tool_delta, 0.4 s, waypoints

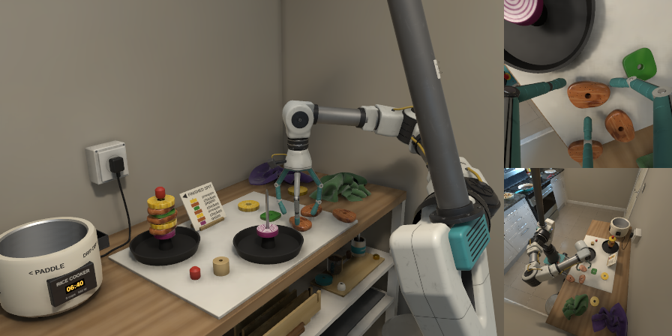R 117 541 1215, 0 100 0, 15 0 99, 83, tips 0 -48 199, 42 24 199, -42 24 199. Base. Camera 1411, -1 31 95, 100 4 0

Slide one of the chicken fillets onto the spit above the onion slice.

R500501513500500499501t500500500i500500500m499500500 B500500500
